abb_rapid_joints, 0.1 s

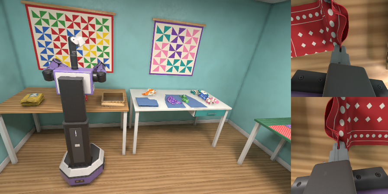R joints 104 -1 45 70 110 77 16, 502 -13 121, -19 -6 -98, -24 97 -1, 3. L joints 105 10 56 117 51 67 -100, 380 -21 122, 29 -7 -95, -28 -96 -1, 3. Torso joints 833. Base. Camera -1437 -383 881, 89 -22 -39, -20 -98 9
T_ROB_R: MoveAbsJ [104.4,-1.0,45.2,70.3,110.4,76.7,15.5], vmax, fine, tool0;
T_ROB_R: g_MoveTo 3.2;
T_ROB_L: MoveAbsJ [105.4,9.7,56.4,117.5,51.1,67.2,-100.4], vmax, fine, tool0;
T_ROB_L: g_MoveTo 2.8;
Set_torso [832.6];
Set_base [0.0,0.0,0.0];

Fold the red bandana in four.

T_ROB_R: MoveAbsJ [103.6,-5.0,45.4,65.4,112.5,79.5,21.7], vmax, fine, tool0;
T_ROB_R: g_MoveTo 5.5;
T_ROB_L: MoveAbsJ [106.3,14.1,55.4,122.2,46.6,69.1,-90.9], vmax, fine, tool0;
T_ROB_L: g_MoveTo 0.0;
Set_base [-0.2,0.0,0.0];
